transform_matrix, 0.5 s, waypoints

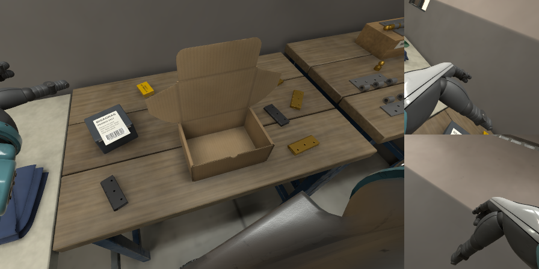R 537 -349 545, 84 19 -50, 50 7 86, 85, tips 15 -12 123, 18 105 124, 4 71 117. L 540 84 325, 71 -67 -20, -70 -71 -10, 96, tips 15 12 123, 21 -106 124, 4 -106 125. Base. Head -30 53. Camera 126 -37 553, 52 -30 -80, -49 -87 0
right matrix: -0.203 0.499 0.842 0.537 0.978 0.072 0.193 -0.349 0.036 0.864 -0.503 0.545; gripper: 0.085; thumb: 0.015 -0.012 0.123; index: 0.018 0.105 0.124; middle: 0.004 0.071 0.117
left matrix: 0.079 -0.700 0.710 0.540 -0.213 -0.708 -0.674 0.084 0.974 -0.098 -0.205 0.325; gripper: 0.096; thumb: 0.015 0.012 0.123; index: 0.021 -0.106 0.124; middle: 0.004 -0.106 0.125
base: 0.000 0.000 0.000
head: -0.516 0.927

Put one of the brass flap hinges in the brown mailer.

right matrix: -0.203 0.499 0.842 0.537 0.978 0.073 0.193 -0.348 0.035 0.864 -0.503 0.545; gripper: 0.072; index: 0.015 0.106 0.124; middle: 0.006 0.043 0.075
left matrix: 0.079 -0.700 0.710 0.540 -0.213 -0.707 -0.674 0.084 0.974 -0.098 -0.205 0.325
